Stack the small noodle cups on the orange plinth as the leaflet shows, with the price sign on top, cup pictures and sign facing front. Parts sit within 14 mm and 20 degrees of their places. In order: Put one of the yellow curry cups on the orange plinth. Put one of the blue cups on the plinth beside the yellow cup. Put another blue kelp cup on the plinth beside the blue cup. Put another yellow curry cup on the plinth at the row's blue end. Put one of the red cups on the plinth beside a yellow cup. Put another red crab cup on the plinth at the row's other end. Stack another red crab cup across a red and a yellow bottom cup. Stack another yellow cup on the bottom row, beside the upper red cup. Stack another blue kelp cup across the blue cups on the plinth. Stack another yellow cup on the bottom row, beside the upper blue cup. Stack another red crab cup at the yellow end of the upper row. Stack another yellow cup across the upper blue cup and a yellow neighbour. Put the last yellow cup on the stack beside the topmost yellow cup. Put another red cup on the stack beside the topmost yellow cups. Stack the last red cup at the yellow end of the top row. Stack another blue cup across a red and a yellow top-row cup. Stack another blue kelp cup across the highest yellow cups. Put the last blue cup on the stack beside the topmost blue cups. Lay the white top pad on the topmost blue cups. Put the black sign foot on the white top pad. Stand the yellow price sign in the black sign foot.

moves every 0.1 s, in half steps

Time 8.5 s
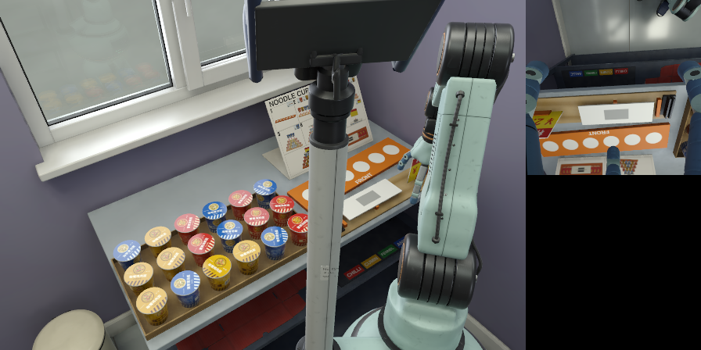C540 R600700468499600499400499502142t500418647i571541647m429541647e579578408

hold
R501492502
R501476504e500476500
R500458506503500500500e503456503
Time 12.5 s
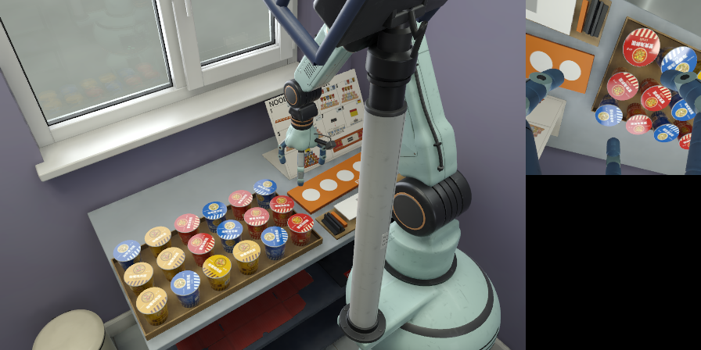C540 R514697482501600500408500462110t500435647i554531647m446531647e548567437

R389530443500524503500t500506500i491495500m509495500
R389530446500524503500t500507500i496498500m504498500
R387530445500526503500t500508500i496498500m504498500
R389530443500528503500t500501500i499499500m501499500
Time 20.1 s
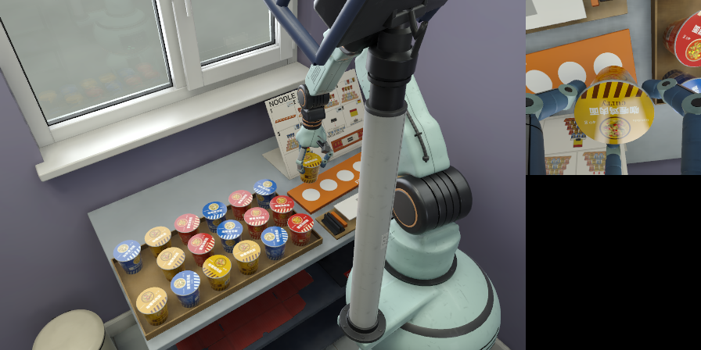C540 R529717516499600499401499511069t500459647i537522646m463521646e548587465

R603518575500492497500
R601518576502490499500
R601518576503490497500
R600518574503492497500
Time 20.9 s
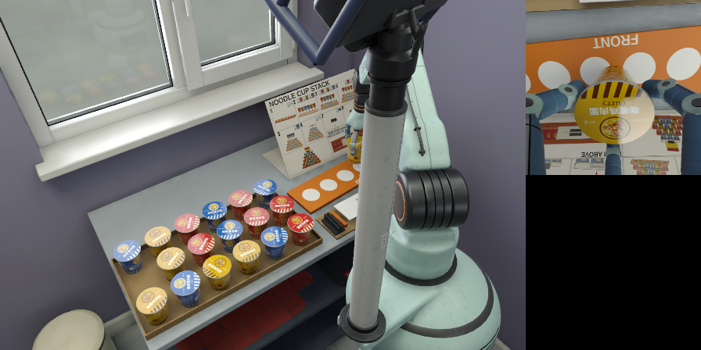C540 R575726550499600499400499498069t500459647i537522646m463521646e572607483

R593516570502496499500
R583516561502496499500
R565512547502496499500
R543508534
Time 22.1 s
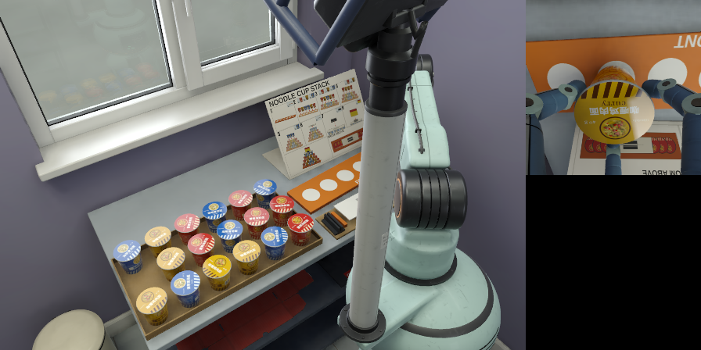C540 R596735565500600500400500495069t500459647i537522646m463521646e585629491

R500516500
R500512500
hold
hold
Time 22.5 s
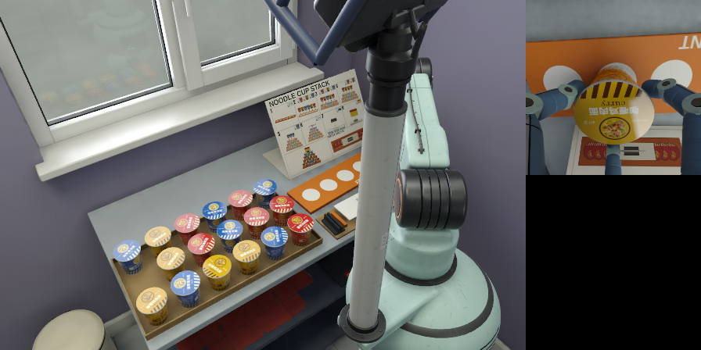C540 R596738565500600500400500495070t500458647i537521646m462521646e585631491

Rt500507498i491494498m509494498
Rt500502500i497498500m503498500
Rt500499500i501501500m499501500
Rt500497500i503502500m497502500
Rt500495500i504503500m496503500
Rt500488500i510506500m491506500
R500500500t500491500i507504500m493504500
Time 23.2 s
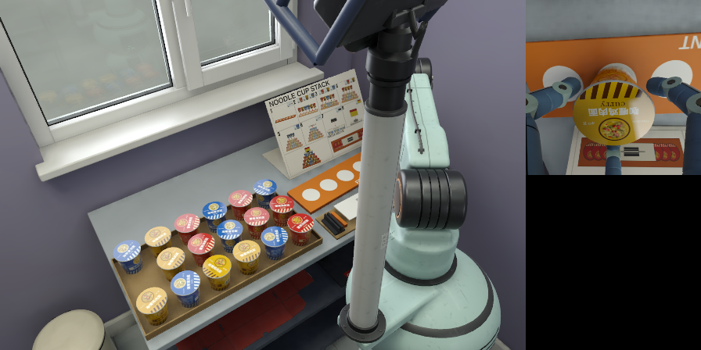C540 R596738565500600500400500495085t500449647i544525646m456525647e585631491

hold
Rm499501500
hold
R500496500
R499474498
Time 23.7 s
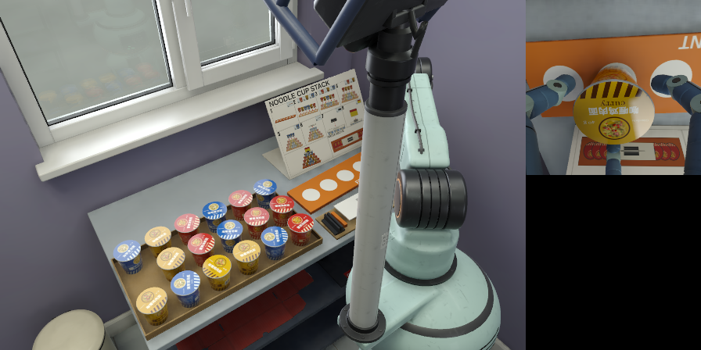C540 R596737565500600500400500495091t500446647i546527646m454527646e585631491

R493452495500502500500
R479450489500506500500
R462458481500510500500
R442472471498516501500
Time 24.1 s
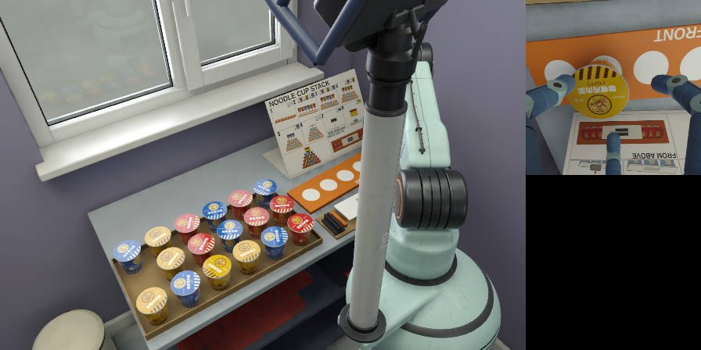C540 R590727562500600501400500501091t500446647i546527646m454527646e582620488

R426486461498524501500
R407496451500536500500
R390500442500546500500
R382500439498554501500
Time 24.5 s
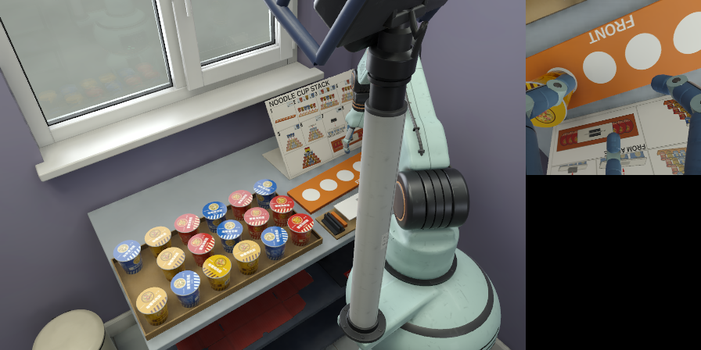C540 R568726550500600501405500531091t500446647i546527646m454527647e571608484

R381500440498560501500
R383502440498564501500
R383502440500564503500
R382502439500566503500
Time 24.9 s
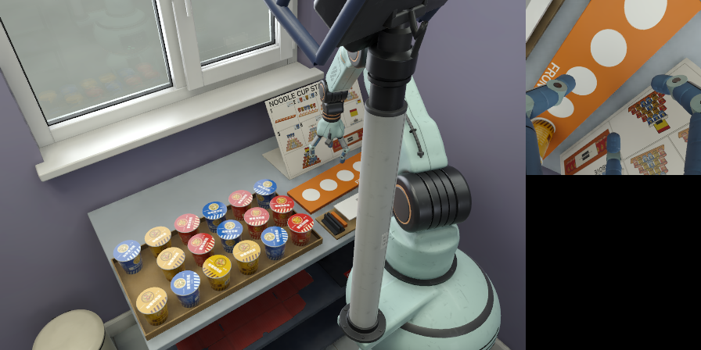C540 R543726537501600501430500571091t500446647i546527646m454527647e556601478

R386502440500566503500
R383504440500564503500
R383502440498562501500
R383502440498558501500
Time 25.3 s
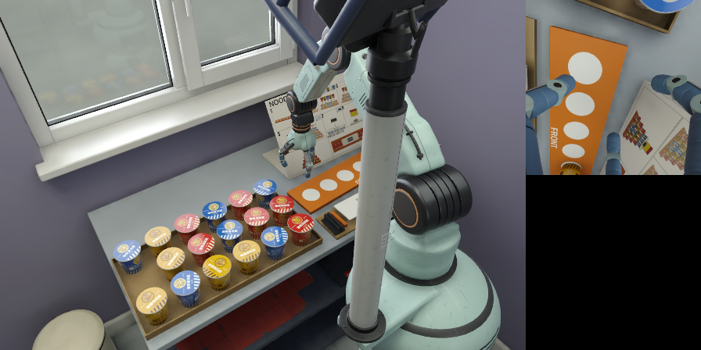C540 R517727523501600500471500596091t500446647i546527646m454527647e542598472

R383504440500554503500
R392504443500546503500
R404502448498536501500
R426502461498526501500
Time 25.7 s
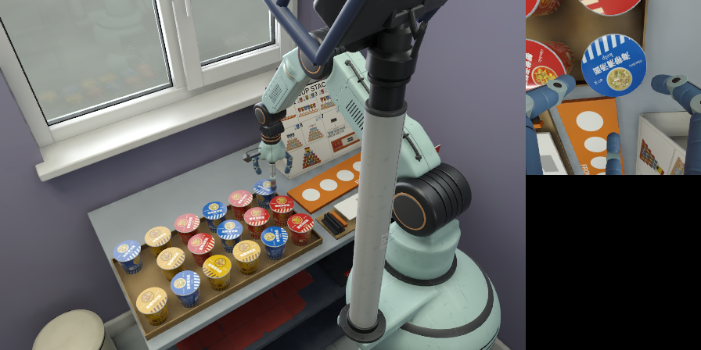C540 R494728511501600500503500600091t500446647i546527646m454527647e528599465

R449502475500516503500
R472500487
hold
hold
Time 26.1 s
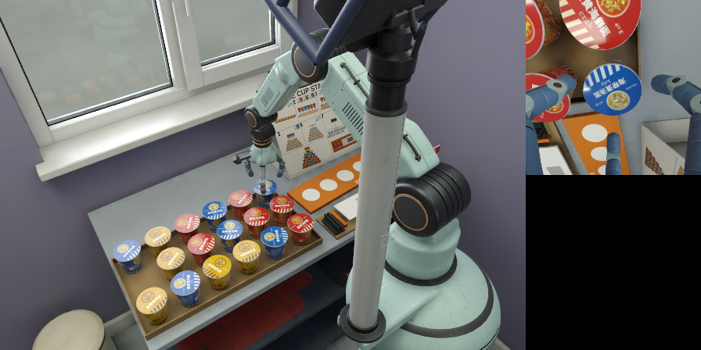C540 R489728509500600500508500600091t500446647i546527646m454527647e525600463

hold
hold
R503520500500504500500
R504540499500508500500
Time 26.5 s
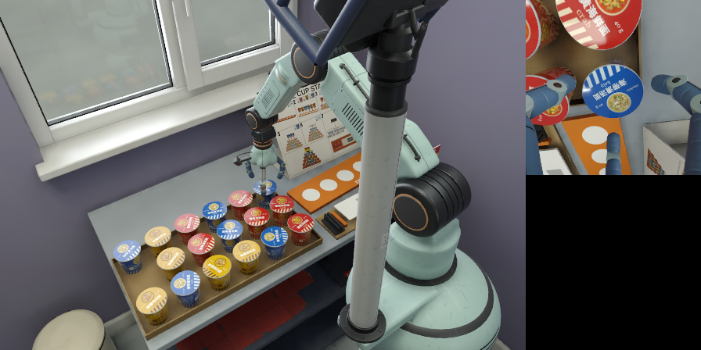C540 R490731509500600500510500600091t500446647i546527646m454527647e525601464

R502544499
R500540500500502500500
R500532500
R500524500
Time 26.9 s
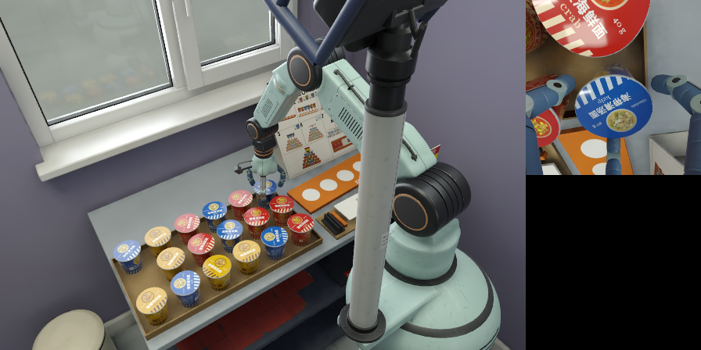C540 R490739509500600500512500599091t500446647i546527646m454527647e523607466

hold
hold
R500500500
hold
Rt500505500i495497500m504497500
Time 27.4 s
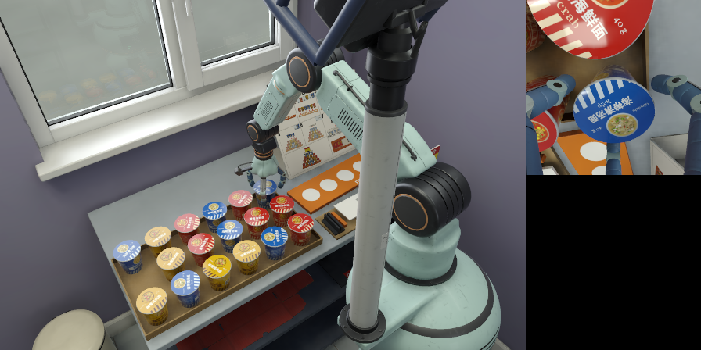C540 R490740509500600500512500599091t500446647i546527646m454527647e522608467

hold
Rt500505500m504497500
Rt500505500i496497500m504497500
Rt500505500i496497500m504498500
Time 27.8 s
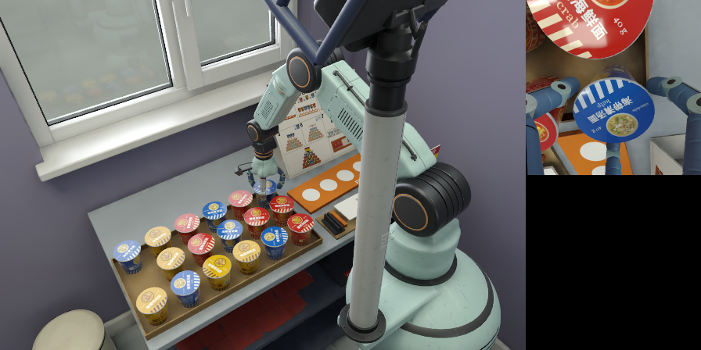C540 R490740509500600500512500599080t500452647i541524646m458524647e522608467

Rt500505500i496498500m504498500
Rt500505500i496498500m504498500
Rt500505500i496498500m504498500
Rt500499500i501500500m504498500
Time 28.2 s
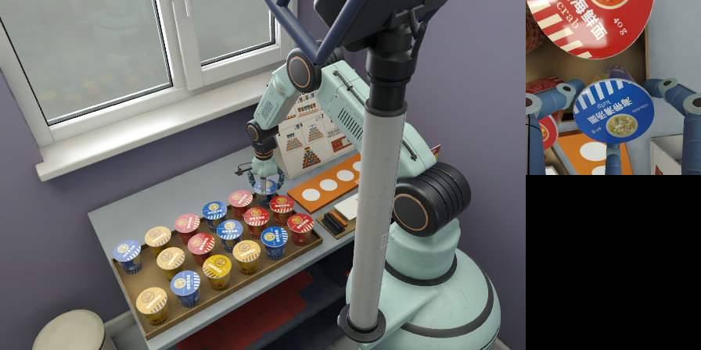C540 R490740509500600500512500599072t500457647i538522646m462522647e522608467

Rt500502500i498498500m502499500
Rt500506499i492495499m507496499
Rt500511498i487493498m511493498
R500496500t500511498i486492497m513492497
R503476500
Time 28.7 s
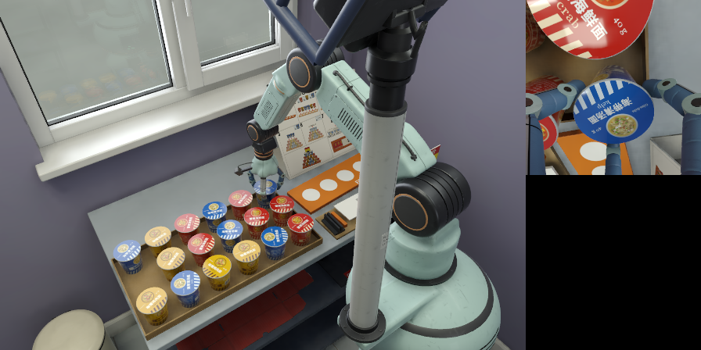C540 R490740509500600500512500599069t500458647i537522647m463521647e522608467

R508456503500498500500
R523450511500494500500m512493497
R541458520500490500500
R562468531500484500500
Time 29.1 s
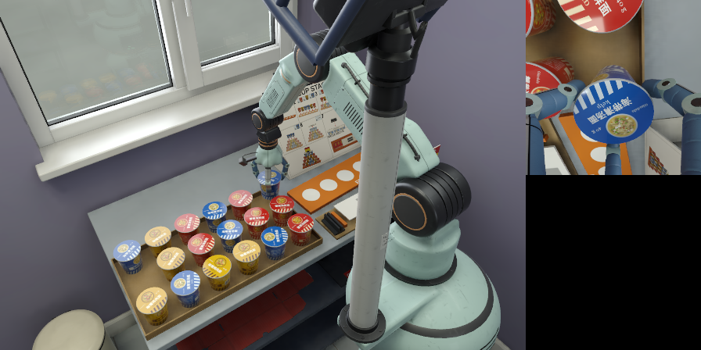C540 R495730511500600500507500600069t500458647i537521646m463521646e527600465

R580478539499476498500
R598484547499464498500
R611490554500456500500
R615492556502452499500
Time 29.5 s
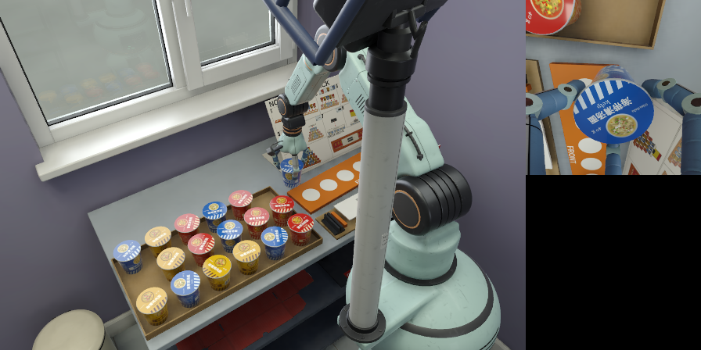C540 R516726521499600500481500598069t500458647i537521646m463521646e540597470

R615492556500448497500
R615492556500444497500
R617492557500442497500
R620492557500444497500
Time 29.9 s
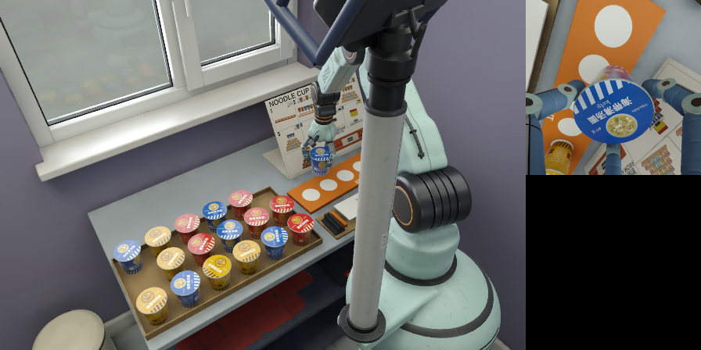C540 R541724534500600500443500582069t500458647i537521646m463521646e554598476

R617494557502448499500
R613496555502452499500
R607498552500458497500
R595506544500468497500
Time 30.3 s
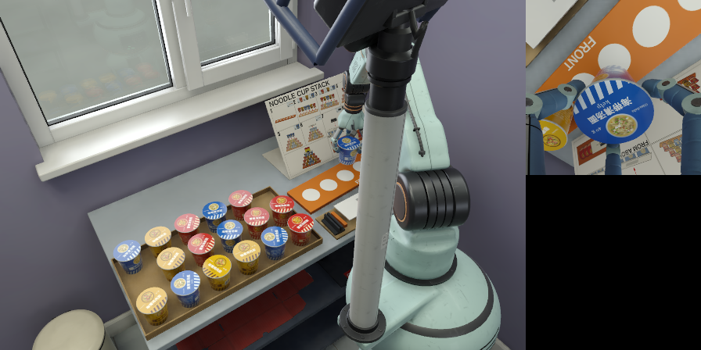C540 R566724546500600500417500556069t500458647i537521646m463521646e568603481

R578514538502478499500
R552526526500486500500
R529532515
R511522506502498499500
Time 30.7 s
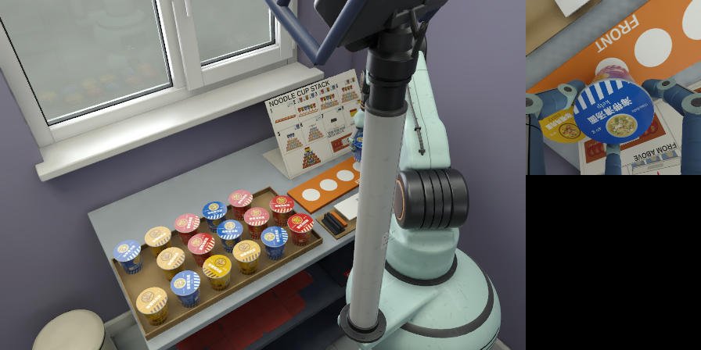C540 R578728552499600499411500546069t500458647i537521646m463521646e575611485

hold
hold
hold
R499518498
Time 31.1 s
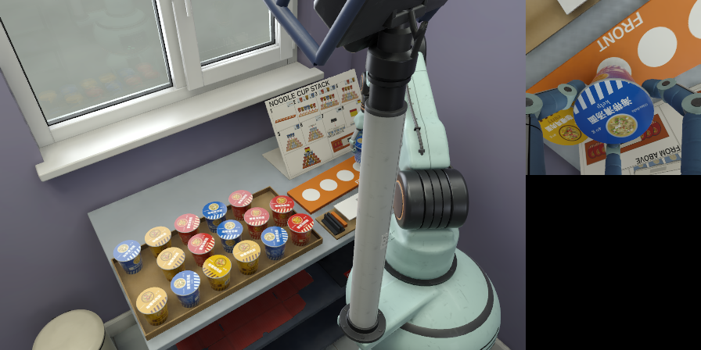C540 R579730552500600500411500546069t500458647i537521646m463521646e575611486

R497534500
R498534501
R500526500
R500518500
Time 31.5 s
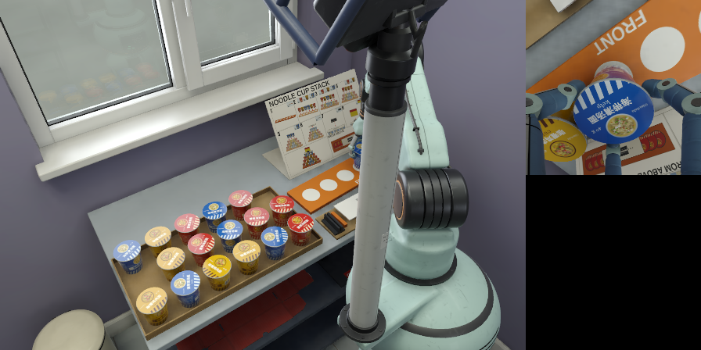C540 R579736552500600500411500546069t500458647i537521646m463521646e575616487

R499512498
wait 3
R500502500t500505499i494496499m506497499
Rt500501500i500499500m501500500
Rt500498500i502501500m498501500
Rt500496500i504502500m497502500
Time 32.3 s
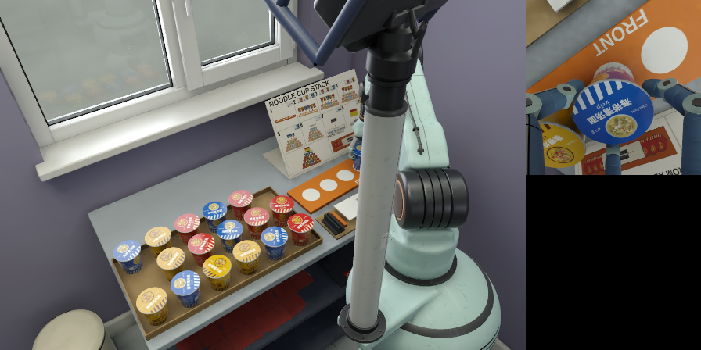C540 R579738552500600500411500546071t500457647i538522646m462521646e575617488

Rt500489500i509505500m491505500
Rt500489500m490506500
Rt500493500m493504500
Ri502501500m498502500
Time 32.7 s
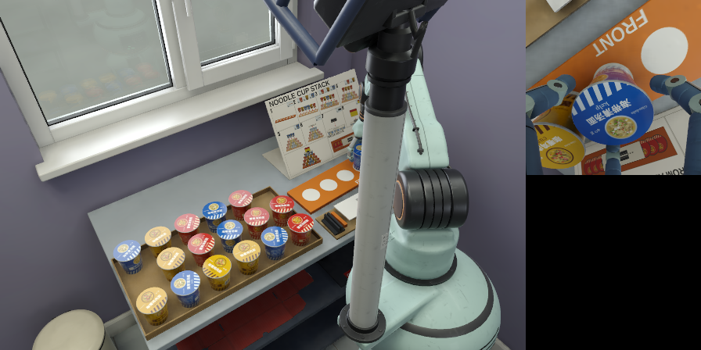C540 R579738552500600500411500546091t500446647i546526646m453526647e575617488

R500486500
R499460498t500501500
R490446495
R477448489
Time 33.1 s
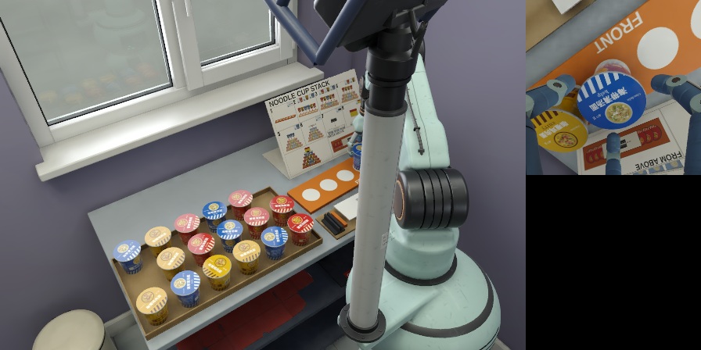C540 R578731552500600500411500546091t500446647i546526646m453527647e574611486

R458464476498498501500
R436482463
R415494452500498503500
R399498442500496503500
